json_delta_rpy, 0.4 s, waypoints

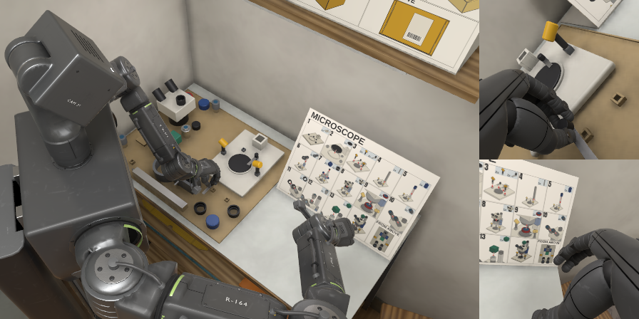R 550 -92 270, 0 31 -95, 100 -1 0, 55, tips 13 6 104, 20 73 105, 5 73 106, -8 34 55, -18 32 50. L 361 308 54, 6 6 -100, -94 -33 -8, 7, tips 13 -29 105, 21 -48 106, 5 -49 104, -8 -34 50, -18 -34 46. Base. Camera 149 -554 1278, 21 59 -78, 94 -34 0

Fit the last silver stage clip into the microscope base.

{"right": {"position": {"x": 0.1, "y": -0.1, "z": -0.1}, "thumb": {"thumb_x": 0.1, "thumb_y": -0.2, "thumb_z": -0.1}, "index": {"index_x": -0.1, "index_y": -0.3, "index_z": 0.0}, "middle": {"middle_x": 0.0, "middle_y": -0.1, "middle_z": 0.0}, "little": {"little_x": -0.3, "little_y": 0.5, "little_z": -0.5}}, "left": {"position": {"x": 0.5, "y": -0.2, "z": 2.4}, "grip": 0.00, "thumb": {"thumb_x": 1.0, "thumb_y": -7.3, "thumb_z": -2.1}, "index": {"index_x": -1.2, "index_y": 4.6, "index_z": -1.6}, "middle": {"middle_x": 0.0, "middle_y": 1.0, "middle_z": 0.0}, "ring": {"ring_x": -0.1, "ring_y": -0.1, "ring_z": -0.3}, "little": {"little_x": 0.0, "little_y": -1.0, "little_z": -1.0}}, "base": {"forward": 0.0, "left": -0.1, "turn_left": 0.0}}
